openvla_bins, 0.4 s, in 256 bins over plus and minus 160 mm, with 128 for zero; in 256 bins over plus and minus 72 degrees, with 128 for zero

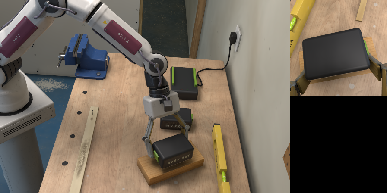R 74 164 1117, 16 95 27, -90 26 -36, 113. Camera 1804, 5 -75 -65

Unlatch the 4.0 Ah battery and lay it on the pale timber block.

128 138 142 128 128 128 184
